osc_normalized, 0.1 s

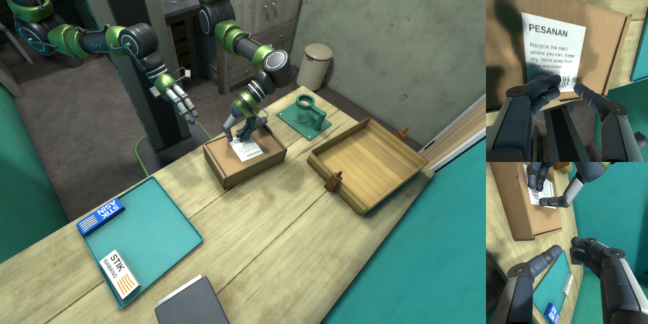R 463 -35 947, 92 13 -36, 37 -7 93, 15, tips 0 -17 145, 12 15 146, -12 15 146. L 540 73 871, 3 -31 -95, -8 -95 31, 19, tips 0 19 146, 12 -17 146, -12 -17 146. Base. Camera 926 -194 1413, -45 35 -82, 56 82 5

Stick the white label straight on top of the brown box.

[-0.002, 0.001, 0.001, 0.000, 0.000, 0.000, 0.77, 0.000, 0.000, 0.000, 0.000, 0.000, 0.000, 0.000, 0.000, 0.000, 0.000, 0.000, 0.000, 0.000, 0.000, 0.000, 0.68, 0.000, 0.000, 0.000, 0.000, 0.000, 0.000, 0.000, 0.000, 0.000, 0.000, 0.000, 0.000]
